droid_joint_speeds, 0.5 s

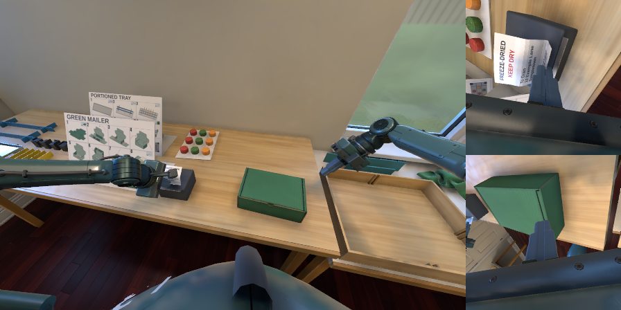R joints 79 48 -92 58 126 -80 10, 539 -292 152, -10 59 -80, -16 -81 -57, 0. L joints 95 64 -123 117 45 -47 -20, 477 280 109, 52 -5 -85, -85 7 -52, 0. Torso joints 448. Base. Camera 113 6 584, 75 6 -66, 8 -100 0

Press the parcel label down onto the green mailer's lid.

[0.00, 0.00, 0.00, 0.00, 0.00, 0.00, 0.00, 1.00, 0.25, -0.04, 0.12, -0.07, 0.45, -0.15, -0.31, 1.00, 0.000, 0.000, 0.000, 0.000]
